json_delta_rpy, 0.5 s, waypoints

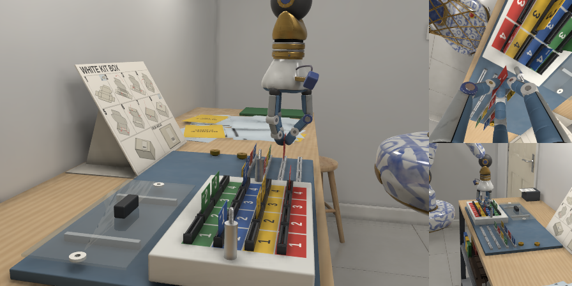R 402 24 140, 0 1 -100, 100 0 0, 0, tips 0 -9 146, 6 3 146, -5 3 146. Base. Camera 360 818 298, 21 -95 -21, -97 -22 2

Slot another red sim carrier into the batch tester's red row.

{"arm": {"position": {"x": -14.7, "y": 120.7, "z": 14.3}, "rotation": {"roll": 0.1, "pitch": 0.2, "yaw": 0.0}, "thumb": {"thumb_x": 0.0, "thumb_y": 9.8, "thumb_z": -5.8}, "index": {"index_x": -12.8, "index_y": -6.8, "index_z": -7.7}, "middle": {"middle_x": 13.9, "middle_y": -8.2, "middle_z": -9.8}}, "base": {"forward": -0.1, "left": 0.1, "turn_left": 0.0}}
